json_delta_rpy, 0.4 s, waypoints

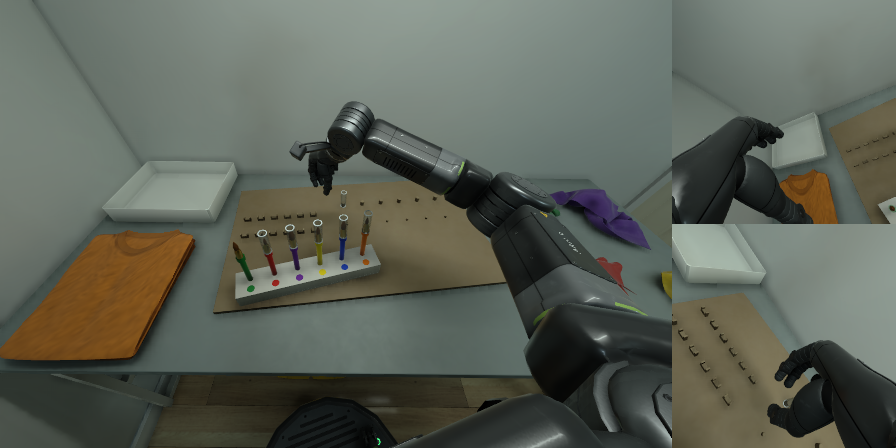R 598 -147 978, -1 -1 -100, 98 21 -1, 29, tips 15 25 124, 24 69 126, 6 68 125, -10 40 66, -22 39 59. L 524 152 1371, 0 0 -100, -100 0 0, 96, tips 15 12 123, 21 -106 124, 4 -106 125, -13 -107 122, -28 -104 102. Base. Head -17 44. Camera 95 -25 1375, 66 -21 -72, -29 -96 1

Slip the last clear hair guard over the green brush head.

{"right": {"position": {"x": 82.3, "y": -92.8, "z": -77.9}, "rotation": {"roll": 0.4, "pitch": -0.4, "yaw": -10.2}, "thumb": {"thumb_x": 0.2, "thumb_y": -0.6, "thumb_z": 0.0}, "index": {"index_x": 0.0, "index_y": 0.1, "index_z": 0.0}, "middle": {"middle_x": 0.0, "middle_y": 0.6, "middle_z": 0.0}, "ring": {"ring_x": 0.0, "ring_y": -0.5, "ring_z": -0.1}, "little": {"little_x": 0.3, "little_y": 0.0, "little_z": -0.3}}, "left": {"position": {"x": 0.2, "y": -0.2, "z": -0.2}}, "base": {"forward": 0.1, "left": 0.1, "turn_left": 0.0}}
